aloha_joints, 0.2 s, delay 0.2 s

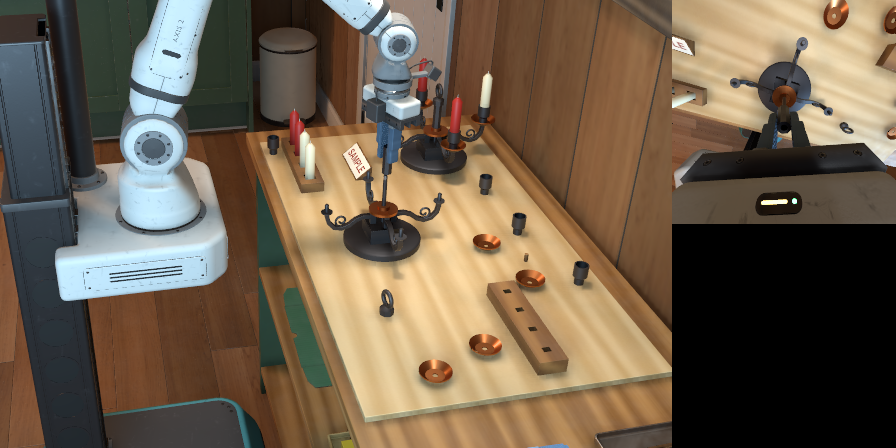R joints 7 12 120 0 49 -29, 476 -47 204, -1 0 -100, 38 -92 0, 17. Torso joints 489. Base. Camera -6 -1535 998, 22 83 -52, 97 -24 3
[0.114, 0.202, 2.090, 0.003, 0.854, -0.508, 0.16, 0.489, 0.000, 0.000, 0.000]

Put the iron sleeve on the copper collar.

[0.118, 0.205, 2.101, 0.003, 0.840, -0.511, 0.08, 0.489, 0.000, 0.000, 0.000]
